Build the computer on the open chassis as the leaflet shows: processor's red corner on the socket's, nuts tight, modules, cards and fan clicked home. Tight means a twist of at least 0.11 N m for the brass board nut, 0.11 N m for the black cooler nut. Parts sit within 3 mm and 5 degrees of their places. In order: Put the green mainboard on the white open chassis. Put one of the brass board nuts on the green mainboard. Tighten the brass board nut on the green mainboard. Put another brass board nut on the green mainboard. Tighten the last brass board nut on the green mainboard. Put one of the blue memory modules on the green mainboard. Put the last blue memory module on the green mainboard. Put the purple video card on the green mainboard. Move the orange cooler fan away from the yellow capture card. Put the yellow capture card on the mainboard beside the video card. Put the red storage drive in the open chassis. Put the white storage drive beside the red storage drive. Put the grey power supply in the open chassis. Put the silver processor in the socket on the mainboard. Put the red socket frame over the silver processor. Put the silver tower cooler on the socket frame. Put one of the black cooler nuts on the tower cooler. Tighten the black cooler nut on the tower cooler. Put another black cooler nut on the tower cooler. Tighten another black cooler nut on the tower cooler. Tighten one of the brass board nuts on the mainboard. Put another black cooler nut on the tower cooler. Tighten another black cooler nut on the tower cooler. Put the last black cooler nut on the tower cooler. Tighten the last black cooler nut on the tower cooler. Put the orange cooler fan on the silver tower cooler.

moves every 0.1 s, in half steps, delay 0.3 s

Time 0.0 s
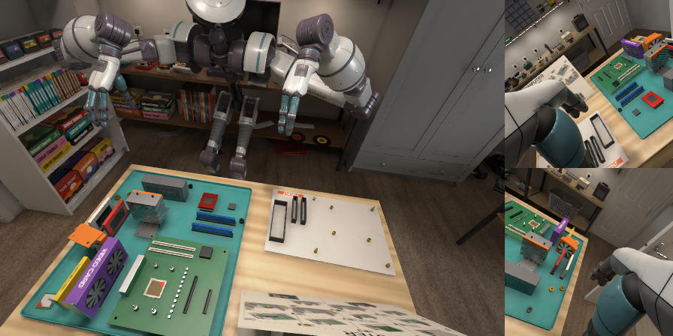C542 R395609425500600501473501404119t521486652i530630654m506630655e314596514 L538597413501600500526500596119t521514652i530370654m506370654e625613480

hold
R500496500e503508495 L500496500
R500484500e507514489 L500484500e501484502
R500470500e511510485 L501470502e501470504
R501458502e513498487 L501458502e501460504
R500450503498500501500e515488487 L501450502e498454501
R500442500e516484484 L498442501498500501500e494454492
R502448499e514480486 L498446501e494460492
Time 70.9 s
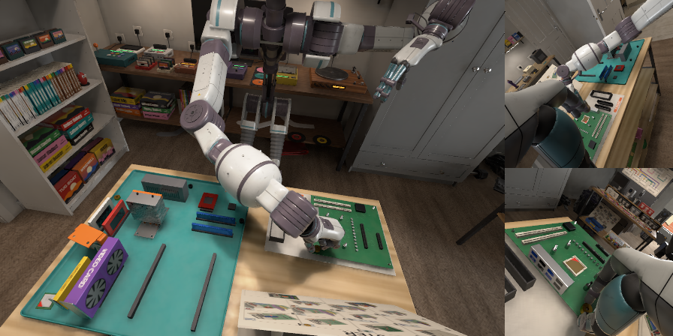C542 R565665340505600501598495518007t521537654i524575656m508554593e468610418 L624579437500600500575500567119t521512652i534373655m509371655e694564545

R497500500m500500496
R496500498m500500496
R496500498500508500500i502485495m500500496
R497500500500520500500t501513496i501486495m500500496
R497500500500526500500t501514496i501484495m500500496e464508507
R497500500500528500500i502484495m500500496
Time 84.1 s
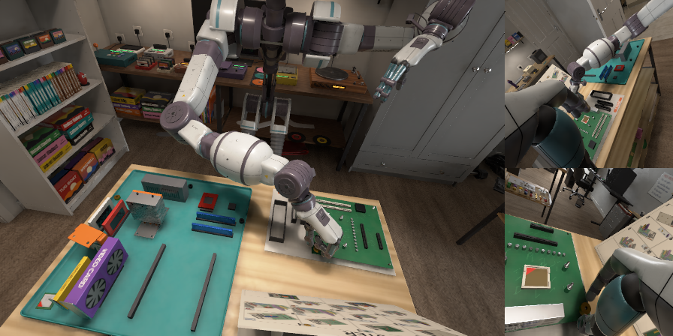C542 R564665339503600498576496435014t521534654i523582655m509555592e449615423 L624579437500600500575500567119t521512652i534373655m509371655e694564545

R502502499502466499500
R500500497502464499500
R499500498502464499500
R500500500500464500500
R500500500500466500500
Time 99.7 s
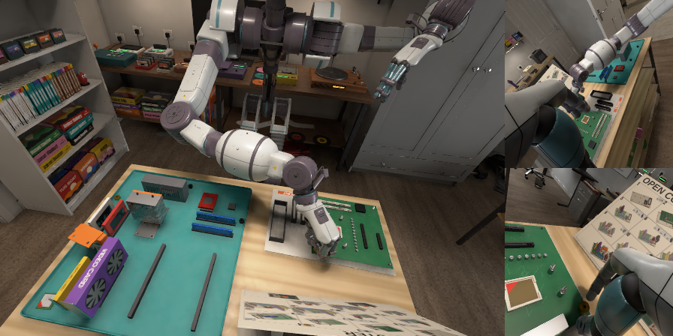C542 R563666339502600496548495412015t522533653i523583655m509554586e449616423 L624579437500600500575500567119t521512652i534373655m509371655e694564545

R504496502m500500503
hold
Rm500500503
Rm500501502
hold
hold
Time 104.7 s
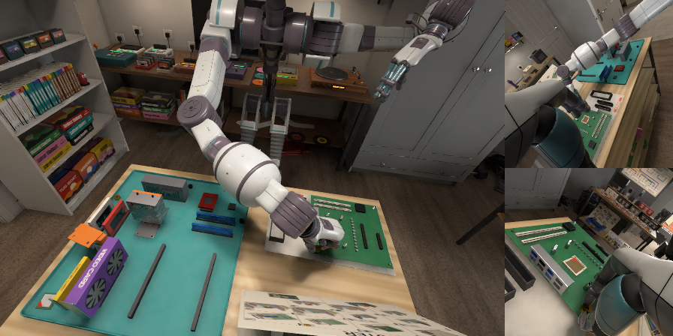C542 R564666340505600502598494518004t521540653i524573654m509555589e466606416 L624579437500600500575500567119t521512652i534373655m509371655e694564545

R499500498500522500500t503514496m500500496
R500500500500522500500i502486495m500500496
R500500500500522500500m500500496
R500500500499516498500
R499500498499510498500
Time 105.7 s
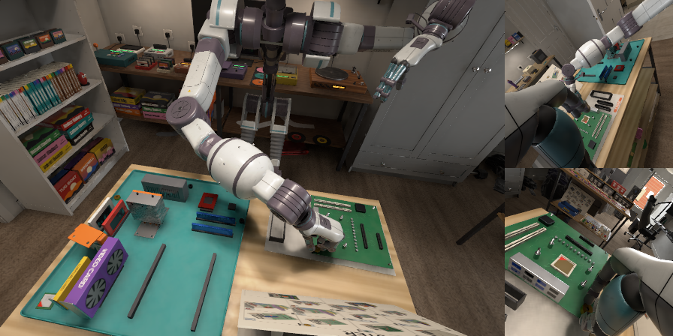C542 R564666340505600500599495489004t519539653i525573654m509555579e456608418 L624579437500600500575500567119t521512652i534373655m509371655e694564545

R500500500500518500500
R500500500500516500500
R498500501500512500500
R500500503500508500500
R501500504500506500500
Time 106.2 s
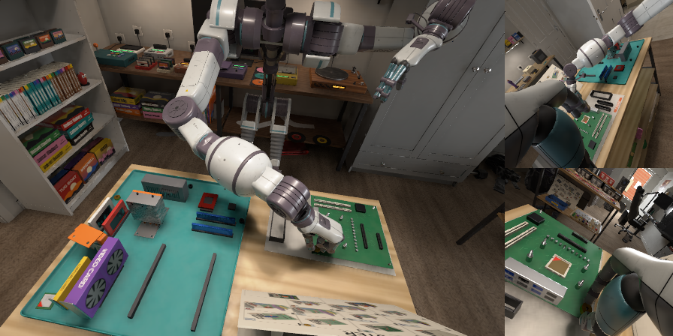C542 R564666340505600500597495478005t519540653i524574655m509556579e453608419 L624579437500600500575500567119t521512652i534373655m509371655e694564544

R503500503500506500500
R501500502500508500500t506514496
R500500503500514500500
R501500504500520500500
R501500504500522500500e483494501
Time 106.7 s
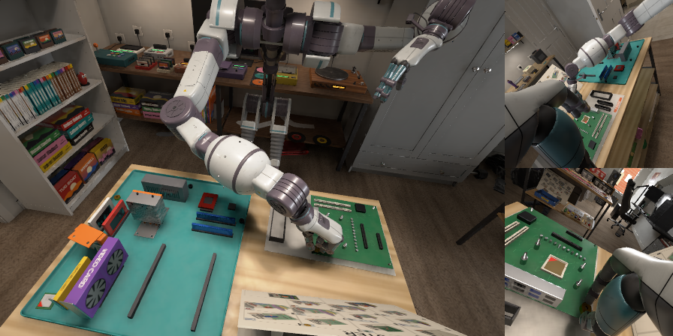C542 R564666339505600499595495470004t520540653i524574655m509556579e451609419 L624579436500600500575500567119t521512652i534373655m509371655e694564544

R501500502500522500500
R501500502500522500500
R501500502498522501500
R500500500498522501500
R500500500500522500500
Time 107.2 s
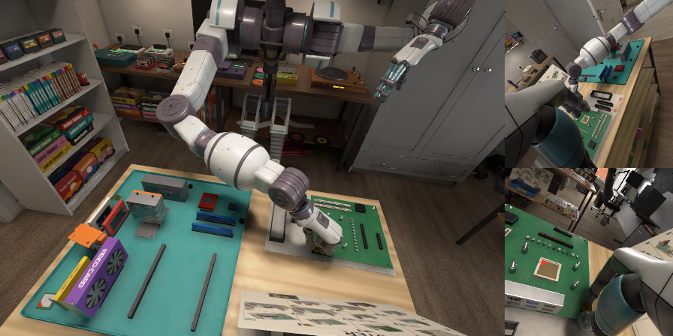C542 R564666340505600499588495453004t521540653i524573655m509556579e448608420 L624579437500600500575500567119t521512652i534373655m509371655e694564545

R500500500500522500500
R500500500500522500500
R500500500500516500500t508514496
R500500500498510501500
R500500500500498500500
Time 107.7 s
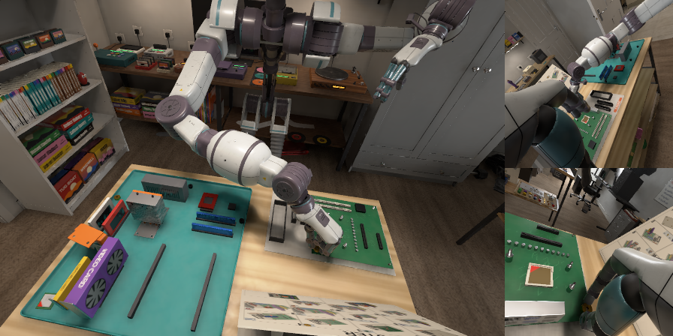C542 R564666340504600498577496436004t519540653i524573655m509556579e447609420 L624579437500600500575500567119t521512652i534373655m509371655e694564544

hold
hold
hold
hold
Rt507511497i501490497
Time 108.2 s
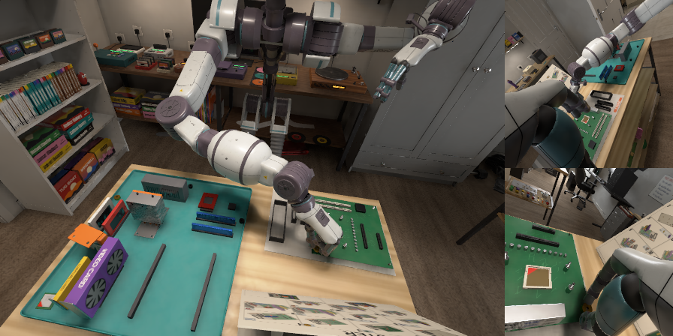C542 R564666340504600498575496434004t520540653i524574655m509556579e447610421 L624579437500600500575500567119t521512652i534373655m509371655e694564544

Rt502504499i500497499
Rt500499500i500501500
hold
Rt501499500i500501500
Rt501499500
Rt501497500i500503500
Rt501495500i499507499m500499503
Rt502495500m500498505
Rt502498500i499504500m500498509
Rm500499509
R500498500500494500500m500500504
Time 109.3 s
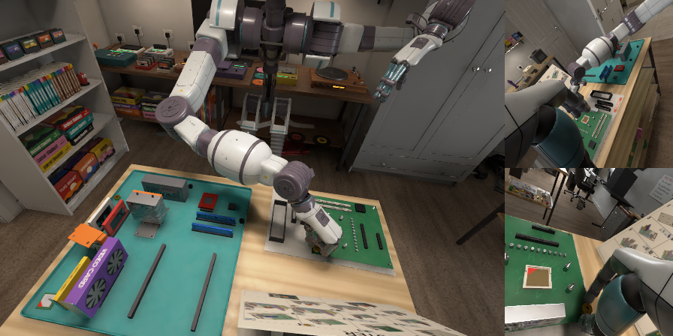C542 R564666340504600498575496434011t520536653i524578655m509556579e447610421 L624579437500600500575500567119t521512652i534373655m509371655e694564544

R499498498497490500500m500500503
Rm500500503
R499500498500498500500
hold
Rm500501501
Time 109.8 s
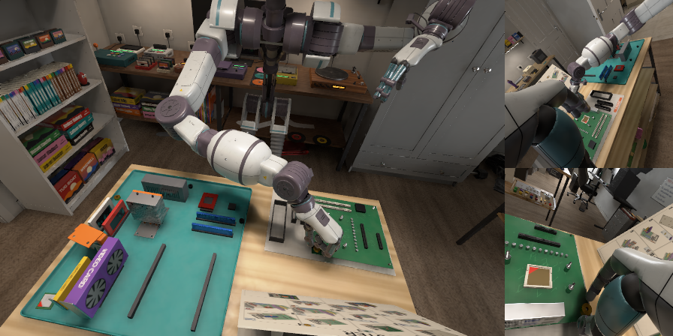C542 R564665340504600497577495437014t521534653i523582655m509554589e446609421 L624579437500600500575500567119t521512652i534373655m509371655e694564544

R501498502t500499501i500501500m500501501
R501482502
R498462501
R493432501i499500500
R488412502500502500500e480456488
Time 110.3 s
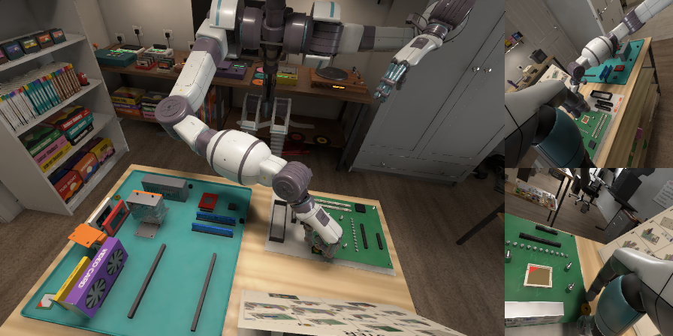C542 R564665340504600497578495437015t521533653i523583655m509554592e446609421 L624579437500600500575500567119t521512652i534373655m509371655e694564544

R474400506500504500500e467448489
R458406512503508500500e453454497
R436420517502512499500
R420432523502514499500
R405456527503516500500
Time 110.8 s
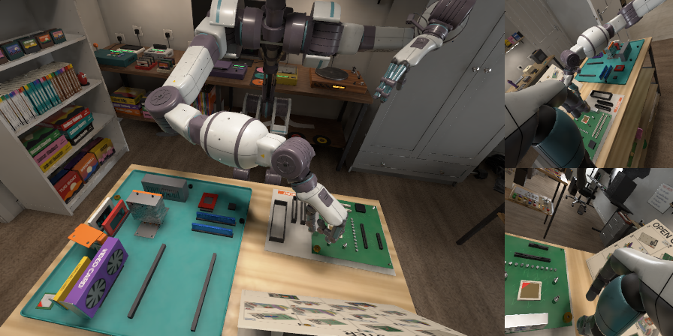C542 R560644340504600496576495435016t521533654i523583655m509554593e441601418 L624579437500600500575500567119t521512652i534373655m509371655e694564545

R400472527503518500500e414488538
R395488528502520499500e411494546
R394496529503520497500e412498550
R394502529504518499500e416502555
R394502529503518500500e421498558
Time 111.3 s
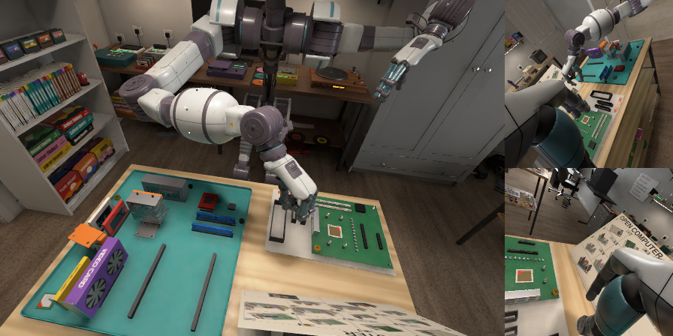C542 R537630347505600496566494425016t521533654i523583655m509554593e421595425 L624579437500600500575500567119t521512652i534373655m509371655e694564545

R394502529503520500500e422496563
R394502529503520500500e426496564
R394502529503520500500e429494567
R394500529502518499500e431490571
R395500528502518499500e434488571
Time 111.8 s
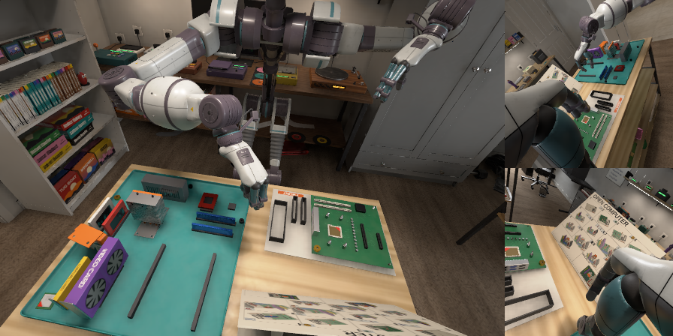C542 R508630355506600497551494414016t521533654i523583655m509554593e398595440 L624579437500600500575500567119t521512652i534373655m509371655e694564545

R397500529503520500500e438486573
R397500529503520500500e442484574
R394500529502518499500e446482579
R394502529503518497500e449480579
R394500529503520500500e453476578
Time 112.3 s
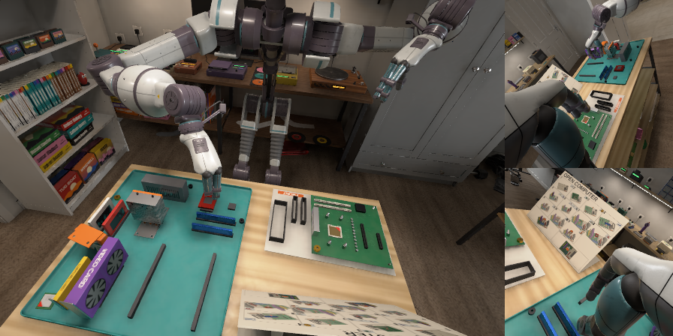C542 R480630363506600497534495406016t521533654i523583655m509554593e380592460 L624579437500600500575500567119t521512652i534373655m509371655e694564545

R397500529503520500500e458474577
R395498528502520499500
R394500529502520499500
R395500530503518500500
R397500529503518500500
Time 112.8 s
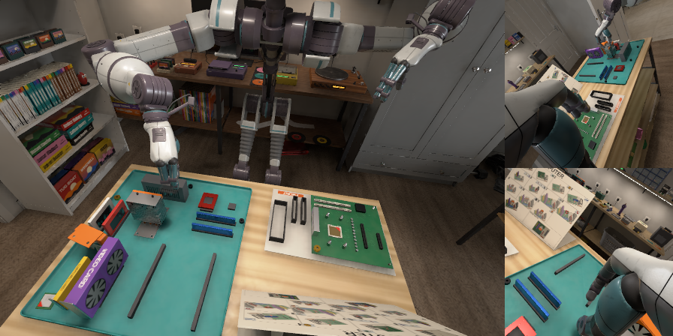C542 R451630371507600497516496401016t521533654i523583655m509554593e366586482 L624579437500600500575500567119t521512652i534373655m509371655e694564545

R395502528502520499500
R395502528502520499500e479462572
R394502529502520499500
R395508528502518499500
R398518528502518499500
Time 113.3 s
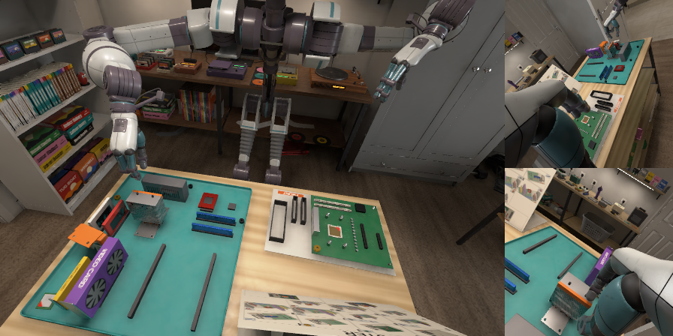C542 R423630378508600497498497400016t521533654i523583655m509554593e358579503 L624579437500600500575500567119t521512652i534373655m509371655e694564545

R405536527503518500500
R411554525503516500500
R429574521502514499500
R446586514500510500500
R468586509498506501500
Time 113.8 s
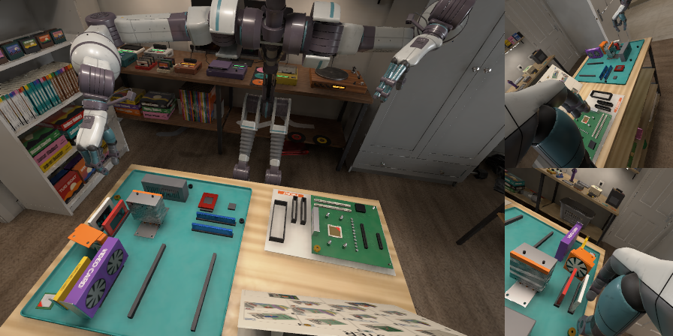C542 R395636386508600498481499402016t521533654i523583655m509554593e355571520 L624579437500600500575500567119t521512652i534373655m509371655e694564544

R484576506
R494556502500502500500
R498536501
R500516500
hold
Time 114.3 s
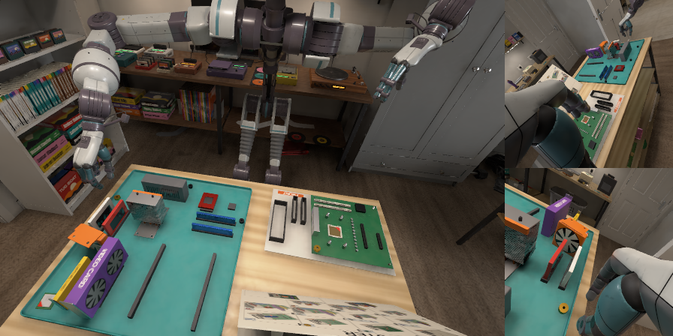C542 R385657389509600497475499403016t521533654i523583655m509554593e355573524 L624579437500600500575500567119t521512652i534373655m509371655e694564544

R500500500
hold
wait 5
R512510493
R524520485
R533532477e504520468
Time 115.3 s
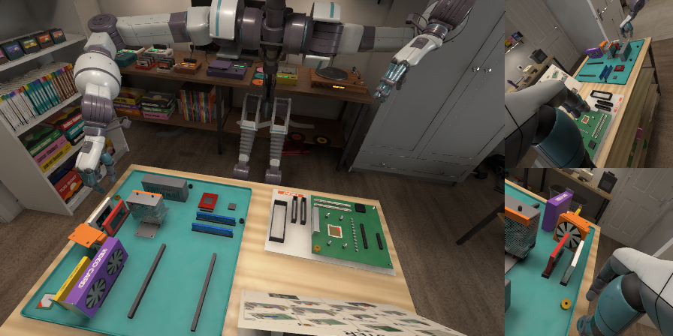C542 R385660389509600497474500403016t521533654i523583655m509554593e355574523 L624579437500600500575500567119t521512652i534373655m509371655e694564544

R535538476500498503500
R523536484
R510530497
R500512500
hold
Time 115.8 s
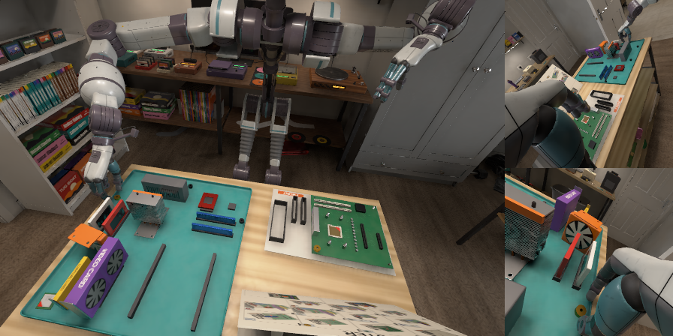C542 R392667384508600497475499403016t521533654i523583655m509554593e356579517 L624579437500600500575500567119t521512652i534373655m509371655e694564544

R500500500
hold
hold
hold
Rt500505500i500496500
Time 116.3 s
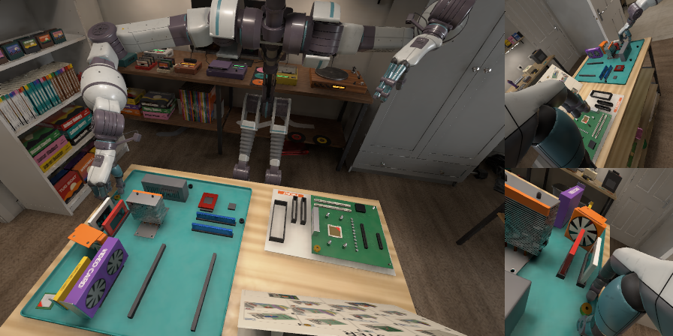C542 R392670384508600497475499403016t521533654i523583655m509554593e357581515 L624579437500600500575500567119t521512652i534373655m509371655e694564544

Rt500506500i501495500
Rt500506500i501495500
Rt500506500i501495500
Rt500505500i500495500
Rt500503500i500495500
Rt500503499i500497499
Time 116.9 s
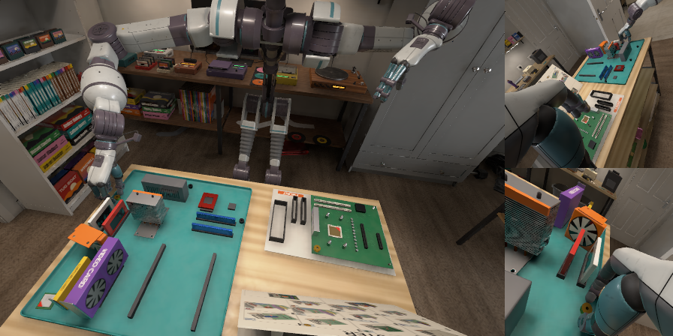C542 R392670384508600497475499403008t521538654i523579655m509554593e357581515 L624579437500600500575500567119t521512652i534373655m509371655e694564544

Rt501506498i501495498m500500496
R500502500
Rt501508498i501493499
R500494500m500500496
R500482500m500500496
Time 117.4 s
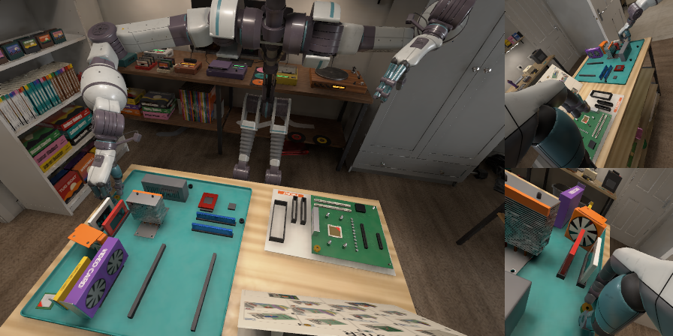C542 R392670384508600497475499403005t521540654i524576655m509554592e357581515 L624579437500600500575500567119t521512652i534373655m509371655e694564544

R500474500
R500474500m500500496
R500482500
R500492500
hold
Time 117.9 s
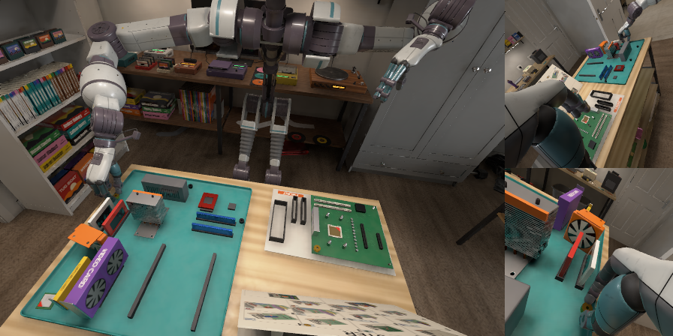C542 R392667384508600497475499403004t521541653i524576656m509554586e356580516 L624579437500600500575500567119t521512652i534373655m509371655e694564544

hold
R500480500
R506458501
R524440501500496500500
R550434500500492500500
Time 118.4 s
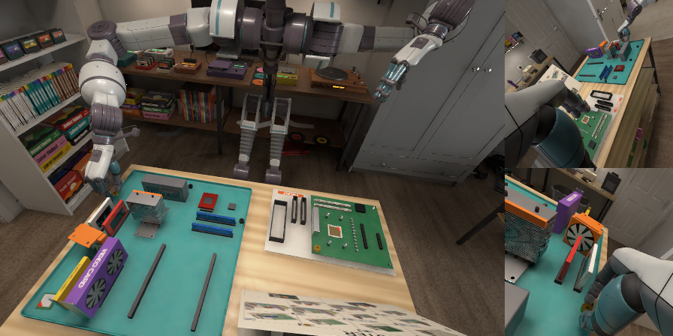C542 R392665384508600497475499403004t521541653i524576656m509555583e356579516 L624579437500600500575500567119t521512652i534373655m509371655e694564544

R572442499500490500500
R591460500502488499500
R598478499502486499500
R597486497500486500500e508516460
R598494499501486502500e508518457
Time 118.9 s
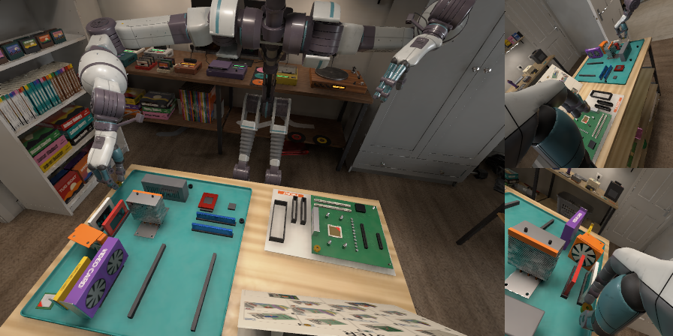C542 R401650384508600497480499402004t521541653i524576656m509555583e356577516 L624579437500600500575500567119t521512652i534373655m509371655e694564544

R597496500501486502500
R597500500500486500500
R597500500500486500500
R597500500502486499500
R598500499502486499500e522528442
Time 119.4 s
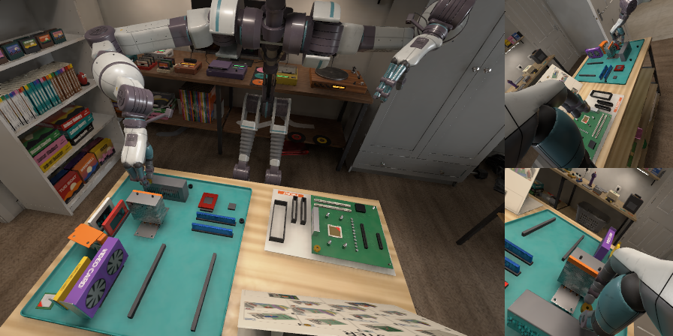C542 R428647384507600499492499400004t521541653i524576656m509555583e358582505 L624579437500600500575500567119t521512652i534373655m509371655e694564544

R601500499500486500500e526528437
R604500499500486500500e530530433
R609502500500486500500e536532428
R611498499500484500500t503507499i501493498m500501499
R612500500500484500500
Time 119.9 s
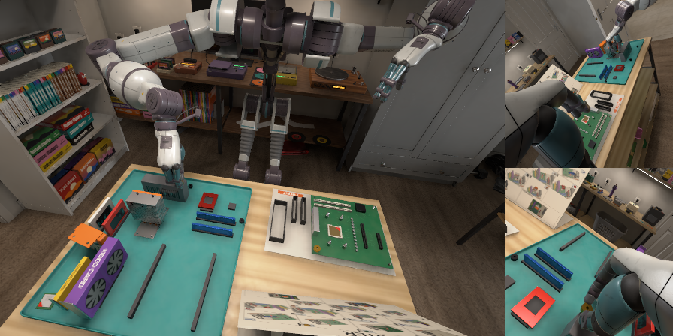C542 R454646384507600500505499400004t521541653i524576656m509555583e364590490 L624579437500600500575500567119t521512652i534373655m509371655e694564544

R614502499500484500500
R615500500500484500500e558532423
R613500502500484500500e561526423
R612498500499484498500e565524425
R612500500499484498500e570524428
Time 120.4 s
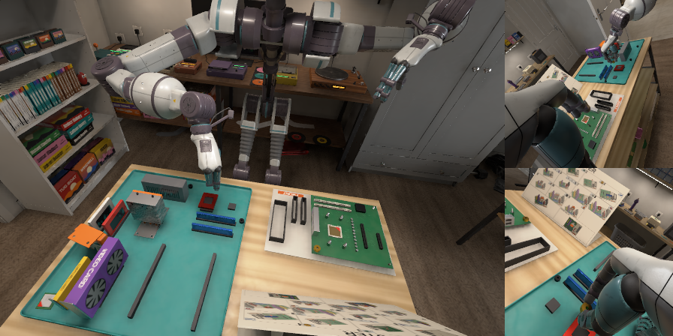C542 R484647384507600501520499402004t522541654i524575655m509556582e376600470 L624579437500600500575500567119t521512652i534373655m509371655e694564544

R614498499500484500500e576522429
R614500499500484500500e580520430
R613502502502484499500e581518435
R612500500500484497500e582514439
R612498500499484498500e586512444
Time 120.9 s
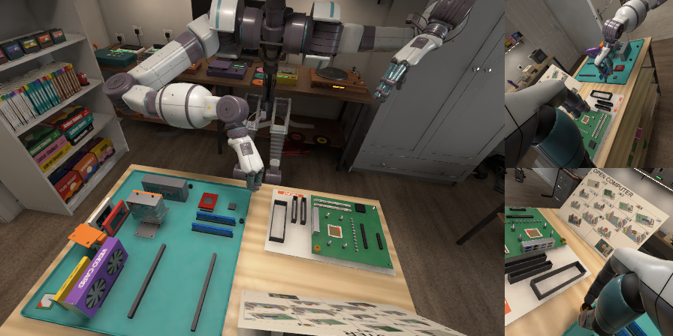C542 R515647384507600502534499406004t522541654i524575655m509556582e394606450 L624579437500600500575500567119t521512652i534373655m509371655e694564544

R612500500499484498500e590510446
R614498499499486498500e591508450
R612500500499486498500e593506456
R612498500499484498500e594504460
R612500500499484498500e594502463
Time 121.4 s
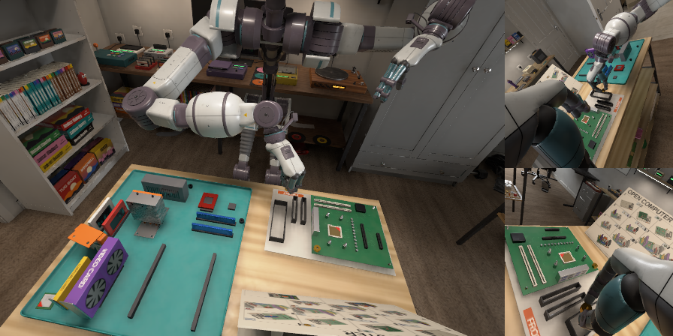C542 R546647384507600503548500412004t522541654i524575655m509556582e418610433 L624579437500600500575500567119t521512652i534373655m509371655e694564544

R612500500500484497500e597500466
R612500500499484498500e598498470
R612500500499484498500e599496475
R612500500500484497500e598494480
R612500500500484497500e599492485
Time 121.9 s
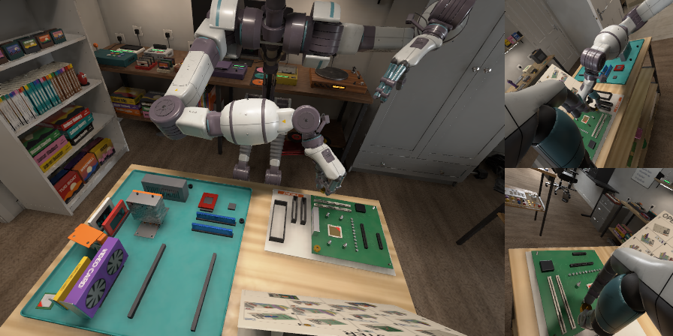C542 R576647384506600505560500420004t522541654i524575655m509556582e444610422 L624579437500600500575500567119t521512652i534373655m509371655e694564544

R612502500499486498500t501507498e597470482
R609504500499486498500e589434472
R602506498497486497500e582430476
R580518499499488496500e568468490
R556528498500492497500
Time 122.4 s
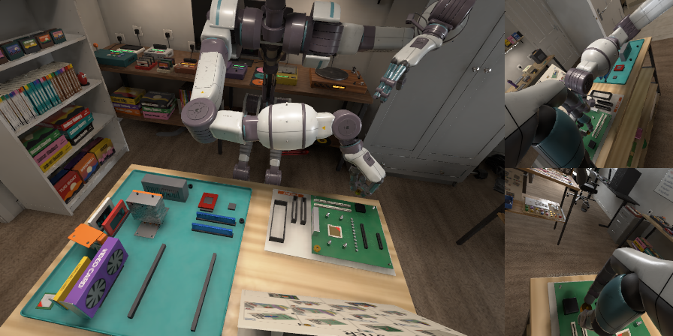C542 R607647385505600506571501430004t522540654i524575655m509556582e471607416 L624579437500600500575500567119t521512652i534373655m509371655e694564544

R526538497
R507546499
R497546500
R497534500e497532513
R499518498499500498500e499526511
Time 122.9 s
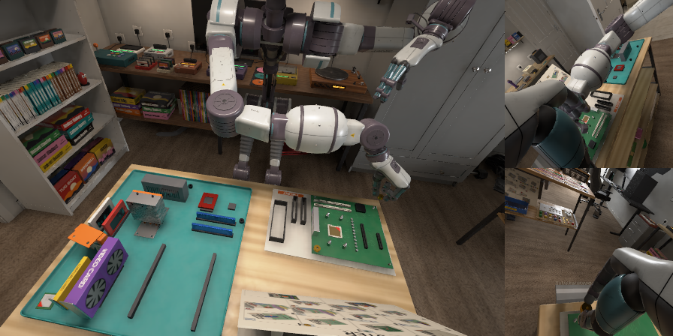C542 R626653384505600507577500437004t522540654i524575655m509556582e488599414 L624579437500600500575500567119t521512652i534373655m509371655e694564544

hold
hold
hold
R500502500
R500506500
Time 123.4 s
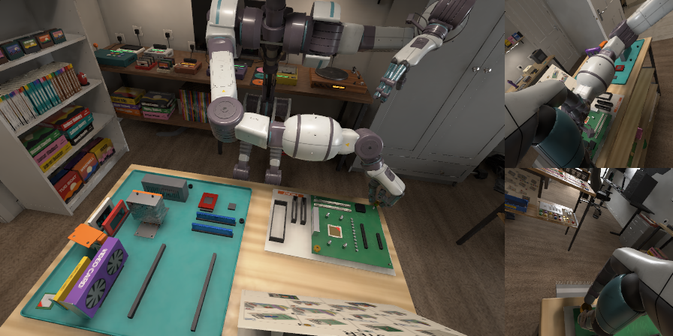C542 R626660384506600506577499437004t522540654i524575655m509556582e488605416 L624579437500600500575500567119t521512652i534373655m509371655e694564545

R499510498
R499510498
R497510500
R498512501
R500512500
R500510500
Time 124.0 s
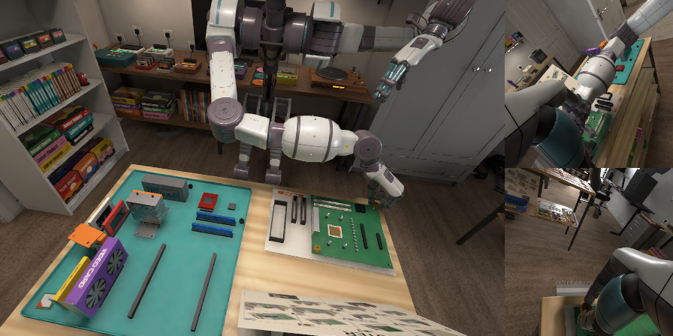C542 R626662384506600506577499437004t522540654i524575655m509556582e488606417 L624579437500600500575500567119t521512652i534373655m509371655e694564545

R500506500
R500504500
hold
hold
Rt500505499i500496499
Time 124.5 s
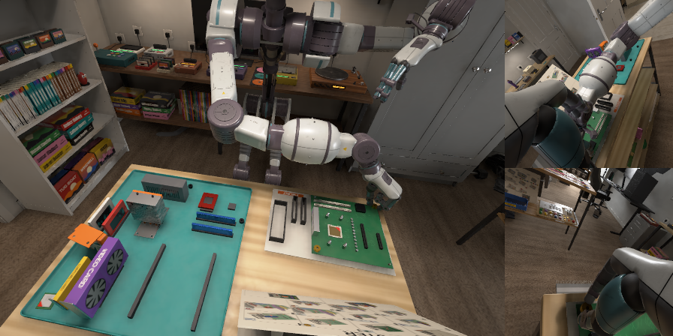C542 R626665384507600506577499437004t522540654i524575655m509556582e488608417 L624579437500600500575500567119t521512652i534373655m509371655e694564545

Rt500501500i500499500
Rt500499500i500501500
hold
Rt500499500i500501500
Rt500499500i500501500
Rt500496500i499504500
Rt500493499i499507499m500499504
Rt500494499i499506499m500498505
Rt500497500i500503500m500500504
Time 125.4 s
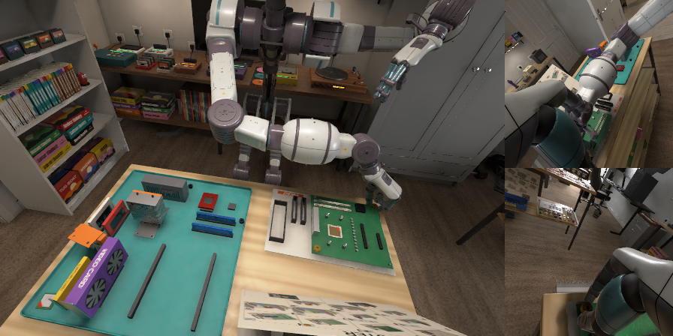C542 R626665384506600506577499437007t521539654i524577656m509556582e488608417 L624579437500600500575500567119t521512652i534373655m509371655e694564545

Rm500500503
Rm500500503
R500500503500500503500t500501500m500500503
R496500508496500514500m500500503
R495498512494500521500m500500503
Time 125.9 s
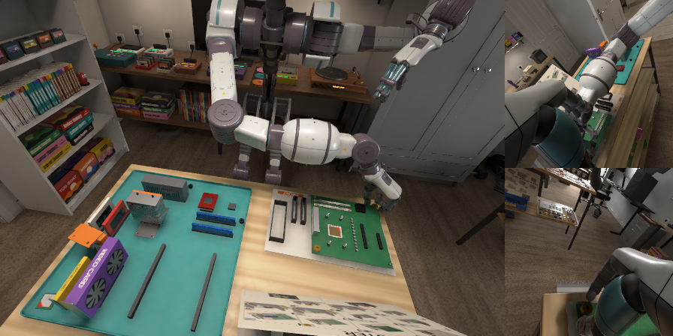C542 R626665384506600506577499437016t521533654i523583655m509555587e488608417 L624579437500600500575500567119t521512652i534373655m509371655e694564545

R495498512497500515500
R494500508i500499499m500500503
R486500499
R478500492i500495499
R474500493e475496495
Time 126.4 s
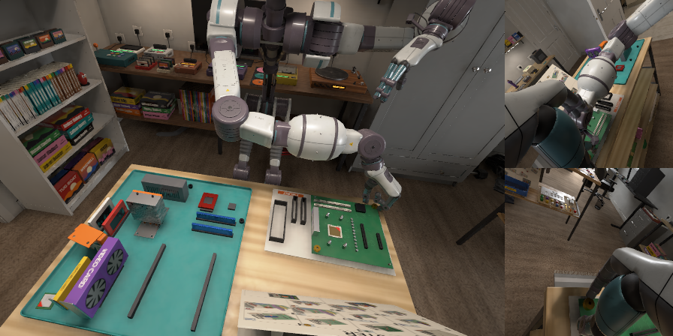C542 R624665386496600504577505436016t521533654i523586656m509554591e491605416 L624579437500600500575500567119t521512652i534373655m509371655e694564544

R470500502i500491499e471496493
R470500514i501490498e468500496
R475500526i501489498
R493500535i501492498
R510502536i500498500
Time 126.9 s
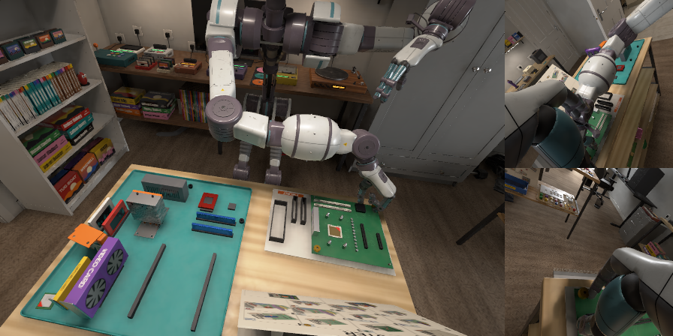C542 R618665385496600504577506436017t521533654i522587656m509554593e486604415 L624579436500600500575500567119t521512652i534373655m509371655e694564544

R526500528i499503501
R533500514i499505501
R531500497
R527500485
R518500477
